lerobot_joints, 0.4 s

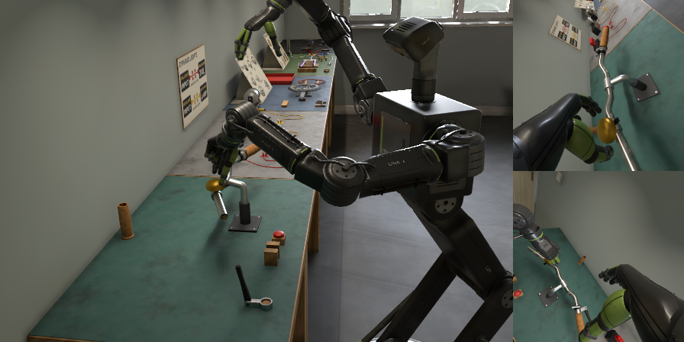R joints -12 133 57 87 117 -91 33, 405 -282 517, 0 0 -100, 100 0 0, 96, tips 15 -12 123, 21 106 124, 4 106 125, -13 107 122, -28 104 102. L joints 85 6 -60 65 81 -74 -45, 582 -80 232, 35 -1 -94, 5 100 1, 64, tips 15 -7 124, 23 -86 125, 7 -87 125, -10 -40 66, -22 -39 59. Torso joints 429. Base. Camera 790 1208 765, -22 -90 -37, -97 25 -4
{"right_j1.pos": -12.4, "right_j2.pos": 133.4, "right_j3.pos": 57.3, "right_j4.pos": 87.2, "right_j5.pos": 116.5, "right_j6.pos": -90.6, "right_j7.pos": 32.9, "right_grip.pos": 100, "right_thumb_x.pos": 15.0, "right_thumb_y.pos": -12.1, "right_thumb_z.pos": 123.1, "right_index_x.pos": 21.1, "right_index_y.pos": 105.6, "right_index_z.pos": 124.2, "right_middle_x.pos": 4.0, "right_middle_y.pos": 106.3, "right_middle_z.pos": 125.3, "right_ring_x.pos": -12.5, "right_ring_y.pos": 106.7, "right_ring_z.pos": 121.6, "right_little_x.pos": -28.1, "right_little_y.pos": 104.4, "right_little_z.pos": 102.2, "left_j1.pos": 84.6, "left_j2.pos": 5.7, "left_j3.pos": -59.5, "left_j4.pos": 65.2, "left_j5.pos": 80.6, "left_j6.pos": -74.2, "left_j7.pos": -45.2, "left_grip.pos": 67, "left_thumb_x.pos": 15.3, "left_thumb_y.pos": -7.1, "left_thumb_z.pos": 124.2, "left_index_x.pos": 23.2, "left_index_y.pos": -85.8, "left_index_z.pos": 124.9, "left_middle_x.pos": 6.6, "left_middle_y.pos": -87.0, "left_middle_z.pos": 124.8, "left_ring_x.pos": -9.9, "left_ring_y.pos": -40.2, "left_ring_z.pos": 65.8, "left_little_x.pos": -21.6, "left_little_y.pos": -39.0, "left_little_z.pos": 59.2, "t1.pos": 429.0, "forward.pos": 0.0, "left.pos": 0.0, "turn_left.pos": 0.0}

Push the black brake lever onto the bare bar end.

{"right_j1.pos": -12.4, "right_j2.pos": 133.5, "right_j3.pos": 57.3, "right_j4.pos": 87.1, "right_j5.pos": 116.6, "right_j6.pos": -90.6, "right_j7.pos": 33.0, "right_grip.pos": 100, "right_thumb_x.pos": 14.9, "right_thumb_y.pos": -12.0, "right_thumb_z.pos": 123.1, "right_index_x.pos": 21.1, "right_index_y.pos": 105.6, "right_index_z.pos": 124.2, "right_middle_x.pos": 3.9, "right_middle_y.pos": 106.3, "right_middle_z.pos": 125.3, "right_ring_x.pos": -12.6, "right_ring_y.pos": 106.7, "right_ring_z.pos": 121.6, "right_little_x.pos": -28.2, "right_little_y.pos": 104.3, "right_little_z.pos": 102.2, "left_j1.pos": 81.0, "left_j2.pos": 18.2, "left_j3.pos": -56.9, "left_j4.pos": 84.0, "left_j5.pos": 74.4, "left_j6.pos": -73.2, "left_j7.pos": -18.8, "left_grip.pos": 67, "left_thumb_x.pos": 15.2, "left_thumb_y.pos": -7.4, "left_thumb_z.pos": 124.2, "left_index_x.pos": 23.3, "left_index_y.pos": -85.9, "left_index_z.pos": 124.9, "left_middle_x.pos": 6.7, "left_middle_y.pos": -86.8, "left_middle_z.pos": 124.8, "left_ring_x.pos": -10.0, "left_ring_y.pos": -40.1, "left_ring_z.pos": 65.6, "left_little_x.pos": -21.5, "left_little_y.pos": -39.0, "left_little_z.pos": 59.1, "t1.pos": 429.0, "forward.pos": 0.0, "left.pos": 0.0, "turn_left.pos": 0.0}
